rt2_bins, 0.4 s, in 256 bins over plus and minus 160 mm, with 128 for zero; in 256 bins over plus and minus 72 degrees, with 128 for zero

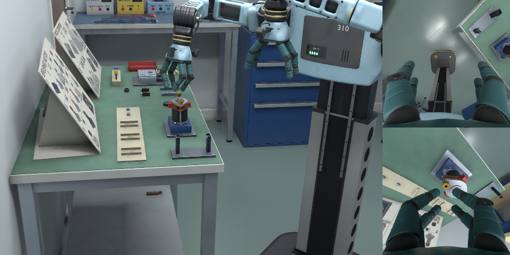R 405 -396 148, 25 1 -97, 8 100 3, 21, tips 19 -19 131, 19 19 131, -19 18 131, -19 -18 131. L 408 -51 273, 0 0 -100, 0 -100 0, 112, tips 19 66 131, 19 -66 131, -19 -66 131, -19 66 131. Base. Camera 1591 556 657, -74 -55 -40, -60 80 2

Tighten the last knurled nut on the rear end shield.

0 128 128 128 128 128 128 201 128 126 129 128 130 129 128 131 129 128 126 129 128 128 128 128 128 128 0 128 128 128 128 128 128 128 128 128 128 128 128 128 128 128
